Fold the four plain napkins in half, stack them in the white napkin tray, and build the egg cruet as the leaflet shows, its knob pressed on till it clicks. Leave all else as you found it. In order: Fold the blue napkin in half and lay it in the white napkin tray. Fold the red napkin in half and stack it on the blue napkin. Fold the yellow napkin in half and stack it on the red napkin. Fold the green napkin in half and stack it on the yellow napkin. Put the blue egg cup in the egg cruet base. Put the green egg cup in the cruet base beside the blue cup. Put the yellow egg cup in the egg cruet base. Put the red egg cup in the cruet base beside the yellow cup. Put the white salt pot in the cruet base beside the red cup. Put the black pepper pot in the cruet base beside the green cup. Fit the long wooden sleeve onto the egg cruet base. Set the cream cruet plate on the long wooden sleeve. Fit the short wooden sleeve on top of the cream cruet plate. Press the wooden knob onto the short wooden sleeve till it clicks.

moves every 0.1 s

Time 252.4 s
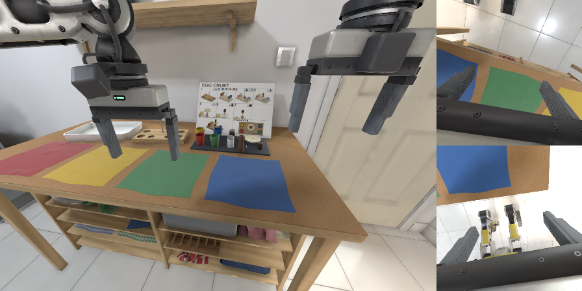C528 R546523306500600500600500492110e595483256 L463539312500600500400500508110e401496278 E504527

hold
E510506
E536521
E569541
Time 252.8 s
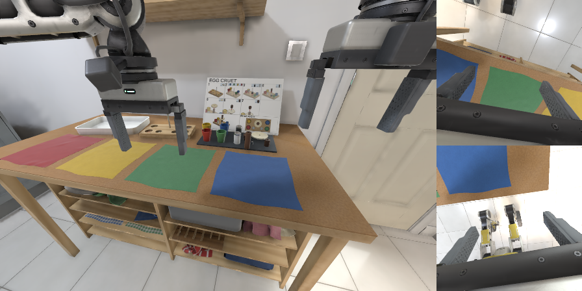C530 R552522303500600500599500484110e597482249 L470538315500600500401500516110e405495286 E509530

E598559
E611566
E604562
E577545
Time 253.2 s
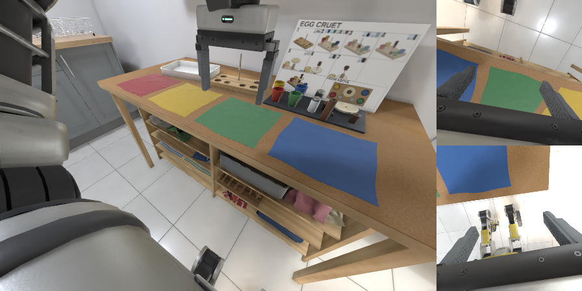C546 R579516276500600500583500444110e597476207 L510532321500600500417500556110e439489323 E534545

hold
hold
hold
hold
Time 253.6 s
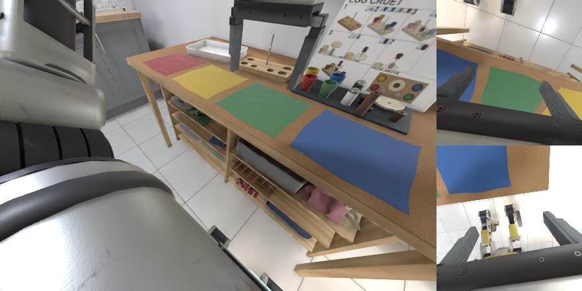C549 R583515268500600500576500435110e594475198 L519531320500600500424500565110e449488329 E540549

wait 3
E492498
E469489
E436477
E403465
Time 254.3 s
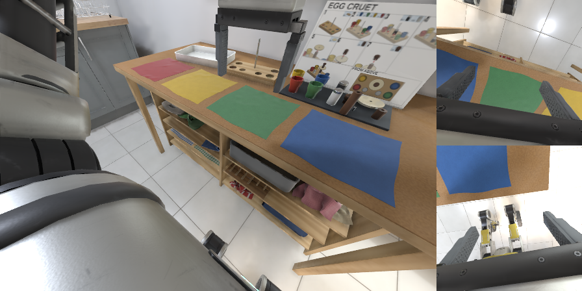C547 R579516276500600500583500444110e597475208 L510532321500600500417500556110e439488323 E534546

E380456
E373453
E382456
E407466
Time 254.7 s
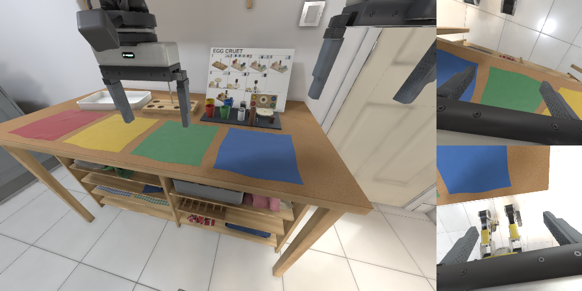C536 R546520307500600500600500492110e595479256 L464536313500600500400500508110e401492280 E505536

E442479
hold
hold
hold
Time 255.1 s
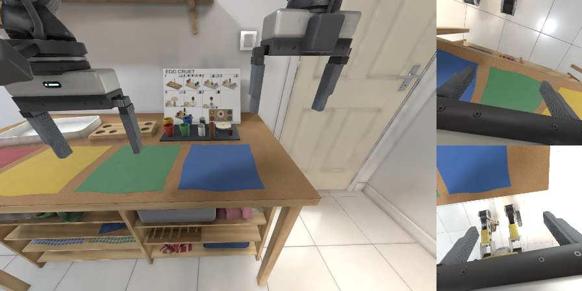C532 R530521314500600500599500511110e588481274 L448537304500600500401500489110e393494259 E493532

hold
hold
hold
R500504503500504500460 L502502504500497500460
R500508506500508500460 L504505508500493500460
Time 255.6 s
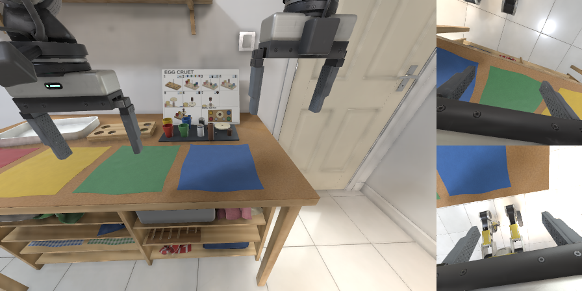C532 R529523315500600500600500508089e588481275 L448538305500600500401500485096e393494259 E493531

R501512510500512500460 L506509513500489500460
R501515513500515500470 L507511516500487500464
R501517514500517500500 L507511518500485500500
R500517514500518500500 L508511518500485500500
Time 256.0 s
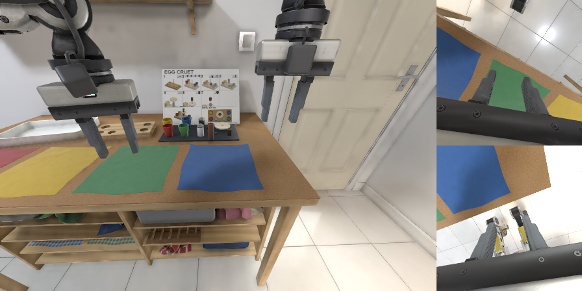C532 R530529321500600500599500485044e587482277 L451542312500600500406500466044e397494263 E493531

R500516514500517500500e499507510 L508511518500485500500
R501517515500517500500 L508511518500485500500
R501517515500517500500 L508512518500485500500
R501517514501517500500 L508511517501485500500e513498510
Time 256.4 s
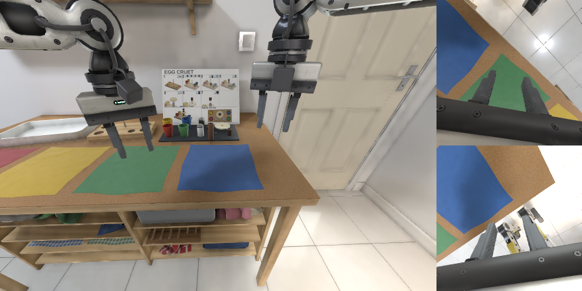C532 R530536327500600499592499460044e586485281 L454547319500600499416499446044e402494269 E493531

R500516513501517500500e498507508 L508511517501485500500e514498510
R501517513500518500500e499510511 L509511518501486500500e513500511
R501517515500518500500e498509511 L508512518500486500500e513503513
R500517515500517500500 L508511518500485500500e513503512
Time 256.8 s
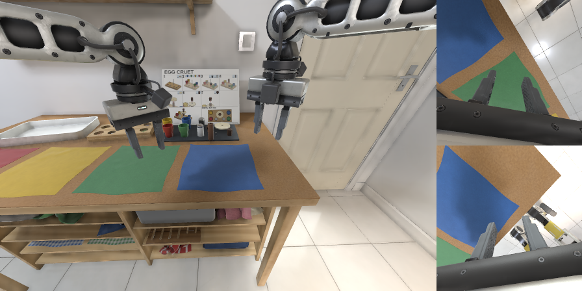C532 R530543332500600500580500440044e585488285 L457551326499600500428499431044e408494274 E493531

R500516514500517500500e497508509 L508511518500485500500e514503512
R501516514500517501500e500512511 L508511518500485499500e514504511
R501517514500517500500 L508512518500485500500
R501517514501517500500 L508511518501485500500
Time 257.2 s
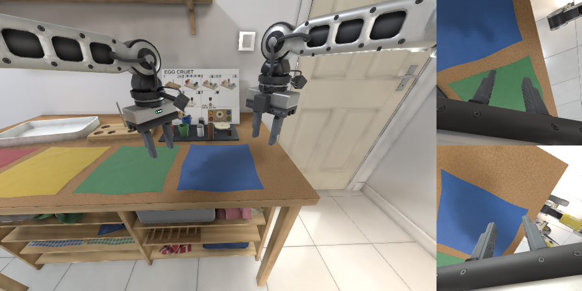C532 R531551339500600499560499420044e583492289 L461557335500600499448499415044e414496279 E493531

R500517513501517500500e497509509 L508511517501485500500
R501516514500517500500e498513511 L508511517500485500500
R501517514500517500500e496512511 L508511518500486500500
R501517514500517500500e495508508 L508511518501486500500
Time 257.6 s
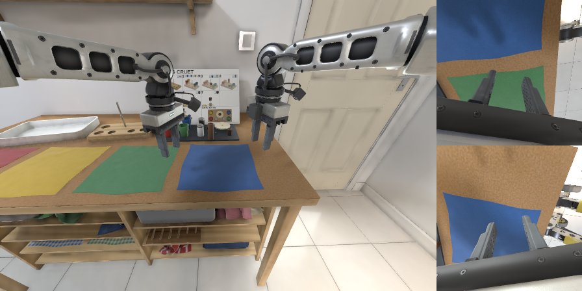C532 R531558345500600500538500407044e582496294 L465561342500600500468500405044e421499284 E493531

R500517514500517500500 L508511518501485500500
R500516514500517500500e495510509 L508511518500485500500
R500517514501517500500e497514510 L508512518500485500500
R501516513501517500500 L508511517500486500500
